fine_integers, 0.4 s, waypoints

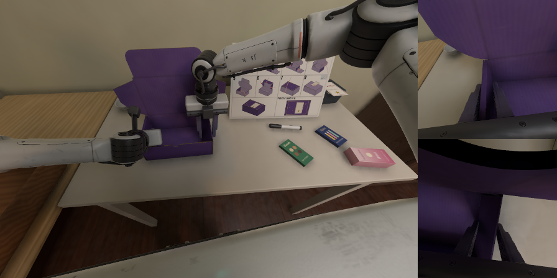R 496 -74 816, 0 0 -100, -8 -100 0, 42. L 558 158 808, 78 8 -62, 4 -100 -9, 25. Base. Camera 141 -14 1235, 61 -12 -78, -19 -98 0
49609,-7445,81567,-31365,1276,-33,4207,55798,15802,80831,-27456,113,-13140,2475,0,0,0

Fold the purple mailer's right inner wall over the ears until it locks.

49726,-7874,81075,-31383,1274,50,4164,56141,16182,79335,-26930,-171,-13395,2001,1,-8,-2
